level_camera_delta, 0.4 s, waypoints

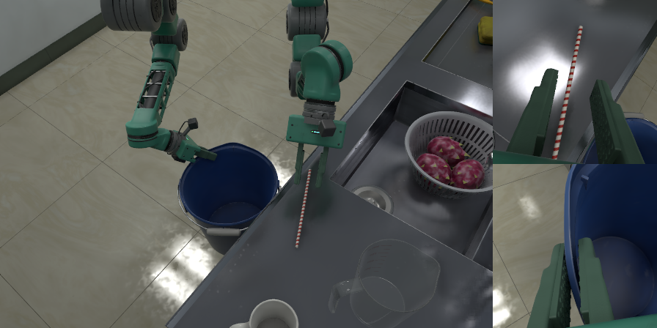R -141 984 747, 73 66 14, 48 -36 -80, 10. L 92 705 454, -16 71 -69, -97 0 23, 32. Camera 1575, -4 81 59, 100 5 0

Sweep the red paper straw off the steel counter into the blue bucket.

R505440488497505498490 L496554485499499501500
